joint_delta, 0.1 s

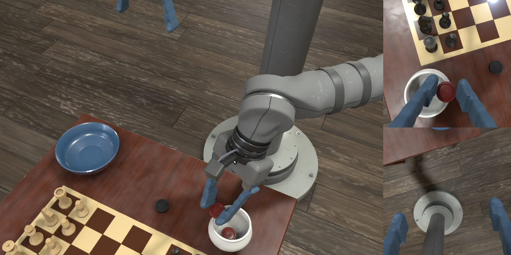R joints 94 38 -88 104 131 -114 100, 509 -146 278, 0 0 -100, 7 -100 0, 124. L joints 63 29 -67 68 81 -83 45, 720 203 98, 35 -9 -93, -26 -97 0, 29. Camera 1019 373 746, -51 -39 -76, -61 79 0

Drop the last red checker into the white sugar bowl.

R500500500500500500500500 L496526495495512514469472
